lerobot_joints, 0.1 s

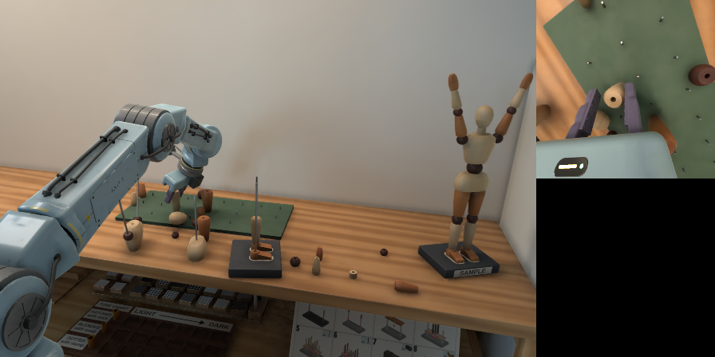R joints 2 66 6 48 5 72 74, 781 86 64, 12 45 -88, 97 -26 0, 37. Torso joints 467. Camera -297 -430 541, 91 22 -34, 24 -97 2
{"j1.pos": 2.5, "j2.pos": 66.0, "j3.pos": 6.3, "j4.pos": 48.1, "j5.pos": 4.7, "j6.pos": 71.7, "j7.pos": 73.6, "grip.pos": 51, "t1.pos": 467.2}

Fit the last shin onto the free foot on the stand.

{"j1.pos": 2.4, "j2.pos": 65.8, "j3.pos": 6.2, "j4.pos": 48.5, "j5.pos": 5.0, "j6.pos": 71.2, "j7.pos": 74.1, "grip.pos": 25, "t1.pos": 467.2}
